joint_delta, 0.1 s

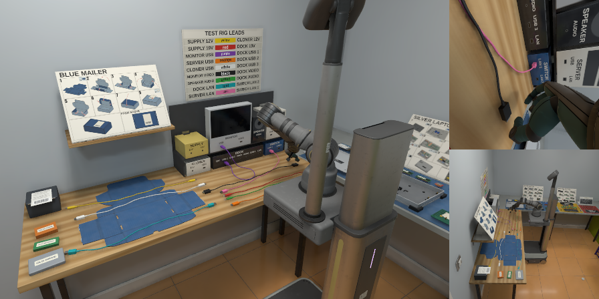R joints -25 63 -57 119 -26 -29 29, 455 -263 40, -6 -57 -82, 100 -10 0, 18, tips 14 18 90, 14 61 92, 5 36 62. Torso joints 579. Base. Camera -619 847 753, 79 -47 -40, -52 -86 -1

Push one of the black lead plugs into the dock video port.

R500527512488532508503499t500500500i500500500m500500499 B500500500
